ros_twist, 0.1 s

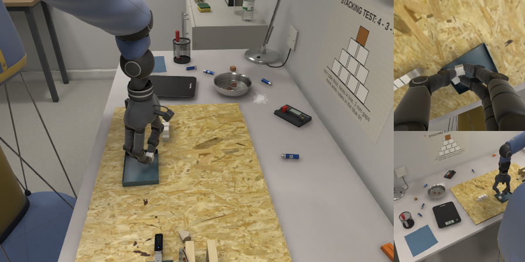R 619 -26 57, -1 0 -100, -28 -96 0, 11, tips 0 -18 176, 15 18 178, -15 12 176. Base. Camera 888 -632 613, -17 78 -60, 98 21 0

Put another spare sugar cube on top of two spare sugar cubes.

twist: {linear: {x: -0.005, y: 0.088, z: 0.169}, angular: {x: 0.02, y: -0.02, z: 0.27}}
gripper: {position: 0.000}
thumb: {thumb_x: 0.000, thumb_y: 0.000, thumb_z: 0.000}
index: {index_x: 0.000, index_y: 0.000, index_z: 0.000}
middle: {middle_x: 0.000, middle_y: 0.000, middle_z: 0.000}
cmd_vel: {linear: {x: 0.000, y: 0.000}, angular: {z: 0.00}}
